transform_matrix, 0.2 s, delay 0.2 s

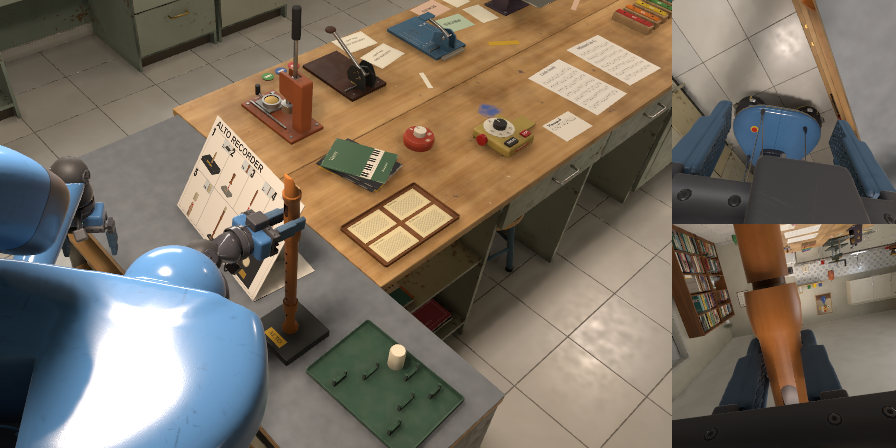R 529 -396 401, 58 -80 -13, 81 58 1, 32. L 634 55 220, 0 0 -100, 0 -100 0, 94. Base. Camera -480 -320 1409, 70 -12 -71, -10 -99 6
right matrix: -0.072 0.811 0.580 0.529 0.112 0.585 -0.804 -0.396 -0.991 0.007 -0.133 0.401; gripper: 0.032
left matrix: 1.000 -0.001 0.001 0.634 -0.001 -1.000 -0.001 0.055 0.001 0.001 -1.000 0.220; gripper: 0.094
base: 0.000 0.000 0.000

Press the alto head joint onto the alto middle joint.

right matrix: -0.089 0.811 0.578 0.531 0.132 0.585 -0.801 -0.398 -0.987 0.005 -0.159 0.384; gripper: 0.000
left matrix: 1.000 -0.001 0.000 0.636 -0.001 -1.000 0.000 0.054 0.000 0.000 -1.000 0.219
